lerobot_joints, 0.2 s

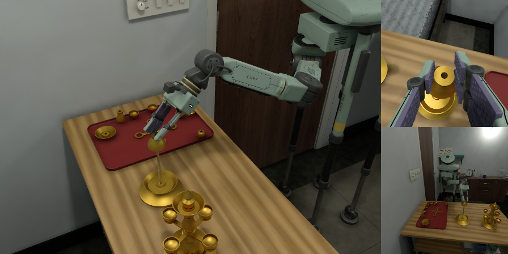R joints -60 101 67 64 106 71 -29, 934 325 245, 72 18 -67, 34 -94 11, 26. Torso joints 534. Base. Camera 1104 1181 915, -24 -76 -60, -95 32 -2
{"j1.pos": -59.6, "j2.pos": 101.3, "j3.pos": 67.0, "j4.pos": 64.2, "j5.pos": 105.9, "j6.pos": 70.6, "j7.pos": -28.5, "grip.pos": 22, "t1.pos": 534.2, "forward.pos": 0.0, "left.pos": 0.0, "turn_left.pos": 0.0}

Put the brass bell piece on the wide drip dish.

{"j1.pos": -60.0, "j2.pos": 101.0, "j3.pos": 67.1, "j4.pos": 65.0, "j5.pos": 106.1, "j6.pos": 70.4, "j7.pos": -28.9, "grip.pos": 11, "t1.pos": 534.3, "forward.pos": 0.2, "left.pos": -0.1, "turn_left.pos": 0.0}
